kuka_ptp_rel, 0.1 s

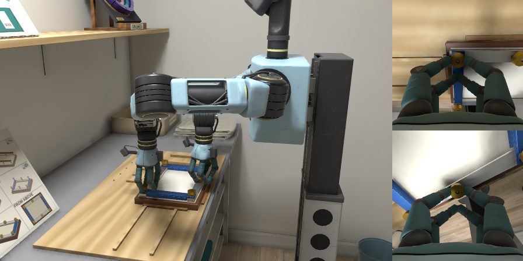R joints 63 19 -92 121 -118 94 41, 274 5 883, 0 0 -100, -50 -87 0, 18, tips 17 -18 130, 19 17 130, -19 5 127, -19 -5 127. L joints 97 32 -118 105 -91 66 -20, 432 110 888, -1 1 -100, -3 -100 -1, 19, tips 20 17 130, 19 -17 130, -19 -5 127, -19 5 127. Torso joints 735. Base. Camera 56 1143 1403, 20 -94 -29, -98 -21 0

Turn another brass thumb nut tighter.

R: PTP_REL {A1 -0.72, A2 -0.19, A3 0.68, A4 -0.28, A5 -0.36, A6 0.58, A7 4.50}
R: GRIP(3.5)
L: PTP_REL {A1 0.60, A2 0.17, A3 -0.66, A4 0.34, A5 0.23, A6 -0.43, A7 -4.46}
L: GRIP(3.7)
